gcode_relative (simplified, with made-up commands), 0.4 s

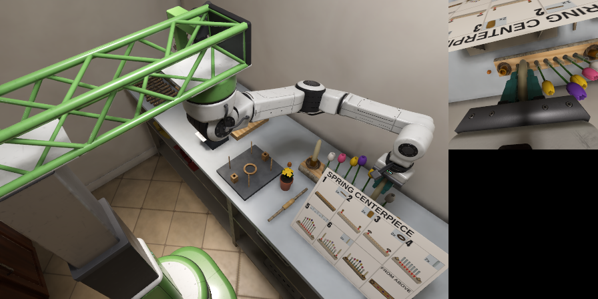R 719 -374 251, -1 1 -100, 0 100 1, 20. Base. Camera 51 -472 1057, 35 55 -76, 79 -61 -8

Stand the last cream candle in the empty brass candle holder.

G91 G1 X38.1 Y-79.9 Z-28.0 A-0.2 B0.2 C0.1 S12.2
